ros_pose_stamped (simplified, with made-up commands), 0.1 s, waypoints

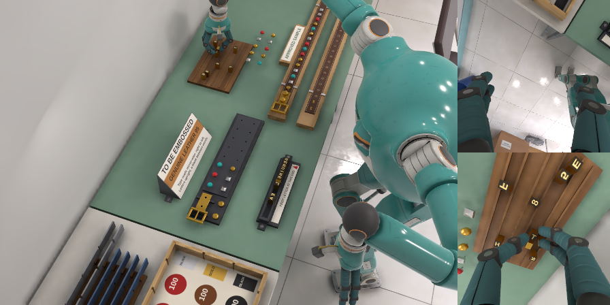R 547 -484 60, 4 -2 -100, 100 7 4, 15, tips 0 -16 145, 12 15 146, -12 15 146. L 330 480 234, 0 0 -100, 0 -100 0, 126, tips 0 75 145, 12 -74 147, -12 -74 147. Base. Camera 634 978 1394, -5 -60 -80, -100 9 0
right_pose: {position: {x: 0.5472, y: -0.4837, z: 0.0598}, orientation: {x: 0.682, y: 0.731, z: 0.006, w: 0.023}}
right_gripper: {position: 0.0147}
right_thumb: {thumb_x: 0.0000, thumb_y: -0.0163, thumb_z: 0.1451}
right_index: {index_x: 0.0115, index_y: 0.0155, index_z: 0.1464}
right_middle: {middle_x: -0.0115, middle_y: 0.0155, middle_z: 0.1465}
left_pose: {position: {x: 0.3303, y: 0.4797, z: 0.2344}, orientation: {x: -1.000, y: -0.001, z: 0.000, w: 0.000}}
left_gripper: {position: 0.1261}
left_thumb: {thumb_x: 0.0000, thumb_y: 0.0751, thumb_z: 0.1454}
left_index: {index_x: 0.0115, index_y: -0.0741, index_z: 0.1465}
left_middle: {middle_x: -0.0115, middle_y: -0.0741, middle_z: 0.1465}
base: {forward: 0.0000, left: 0.0000, turn_left: 0.000}

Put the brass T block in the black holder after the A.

right_pose: {position: {x: 0.5486, y: -0.4837, z: 0.0498}, orientation: {x: 0.682, y: 0.731, z: 0.004, w: 0.023}}
right_gripper: {position: 0.0142}
right_thumb: {thumb_x: 0.0000, thumb_y: -0.0158, thumb_z: 0.1451}
right_index: {index_x: 0.0115, index_y: 0.0142, index_z: 0.1457}
right_middle: {middle_x: -0.0115, middle_y: 0.0147, middle_z: 0.1461}
left_pose: {position: {x: 0.3303, y: 0.4796, z: 0.2344}, orientation: {x: -1.000, y: -0.001, z: 0.000, w: 0.000}}
base: {forward: -0.0001, left: 0.0005, turn_left: 0.001}
